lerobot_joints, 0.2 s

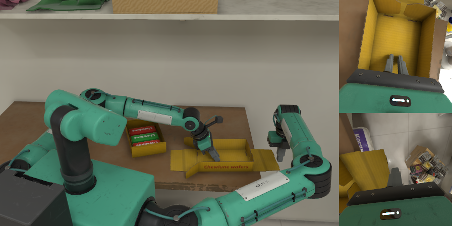R joints 100 48 -105 65 -82 86 -5, 713 -452 8, 0 -1 -100, 36 -93 1, 0. L joints 99 1 -102 77 99 -50 6, 620 -212 17, 17 -48 -86, -94 -34 0, 13. Torso joints 456. Base. Camera -427 -437 853, 80 32 -51, 37 -93 -2
{"right_j1.pos": 99.7, "right_j2.pos": 47.9, "right_j3.pos": -104.6, "right_j4.pos": 65.3, "right_j5.pos": -81.8, "right_j6.pos": 86.0, "right_j7.pos": -4.7, "right_grip.pos": 0, "left_j1.pos": 98.9, "left_j2.pos": 0.9, "left_j3.pos": -102.1, "left_j4.pos": 77.4, "left_j5.pos": 98.5, "left_j6.pos": -49.6, "left_j7.pos": 5.9, "left_grip.pos": 12, "t1.pos": 456.5, "forward.pos": 0.0, "left.pos": 0.0, "turn_left.pos": 0.0}

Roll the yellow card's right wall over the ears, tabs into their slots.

{"right_j1.pos": 99.5, "right_j2.pos": 47.7, "right_j3.pos": -104.6, "right_j4.pos": 64.9, "right_j5.pos": -81.9, "right_j6.pos": 85.8, "right_j7.pos": -5.0, "right_grip.pos": 0, "left_j1.pos": 97.9, "left_j2.pos": 0.2, "left_j3.pos": -102.6, "left_j4.pos": 76.5, "left_j5.pos": 98.5, "left_j6.pos": -49.6, "left_j7.pos": 5.4, "left_grip.pos": 12, "t1.pos": 455.6, "forward.pos": 0.0, "left.pos": 0.0, "turn_left.pos": 0.0}
